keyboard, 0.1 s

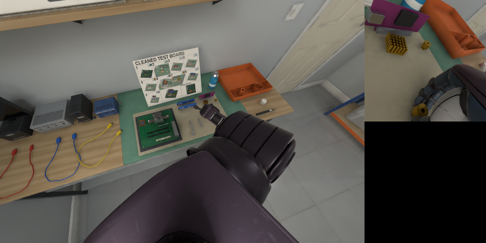R 184 702 421, 0 100 0, 68 0 73, 13, tips 12 24 105, 20 50 106, 5 50 105, -8 34 55, -18 33 50. Base. Head -42 62. Camera 728, 0 88 47, 100 0 0

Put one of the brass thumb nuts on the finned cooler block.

> x13 thumb 1 6 -2 index -1 -2 -1 middle 0 -2 0 ring 0 0 -2 little 0 0 -1
